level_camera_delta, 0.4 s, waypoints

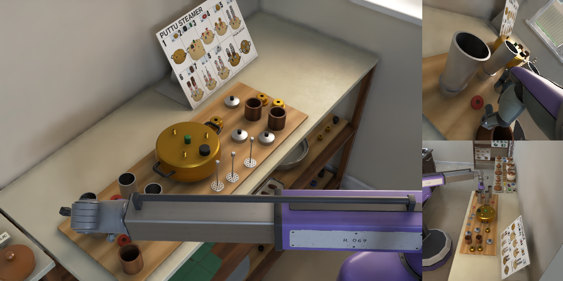R -247 1070 735, 0 100 0, 45 0 89, 23, tips 16 19 106, 16 77 105, 6 36 87, -8 32 78, -18 32 71. Base. Camera 1148, -1 71 70, 100 1 0

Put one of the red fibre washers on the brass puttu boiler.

R498569499500500500499t500501499i500498500m500500500r500500500l500501500 B500500500
